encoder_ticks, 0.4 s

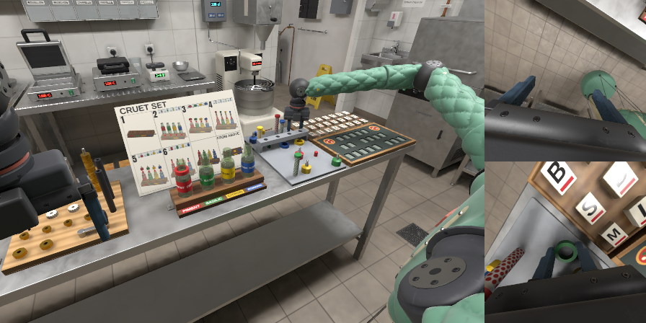R joints 108 49 -110 100 -79 82 -85, 801 -281 877, 0 0 -100, -74 -68 0, 41. L joints 36 121 -20 115 121 -97 12, 440 647 1144, 0 0 -100, 0 -100 0, 110. Torso joints 494. Base. Camera 142 589 1402, 65 -54 -54, -64 -77 0
3282,2604,794,3184,1147,2979,1086,41,2459,3419,1823,3353,3420,949,2183,110,494,0,0,2048

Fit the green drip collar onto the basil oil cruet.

3327,2600,805,3173,1184,3020,1077,31,2460,3419,1822,3353,3421,948,2183,110,494,0,0,2048
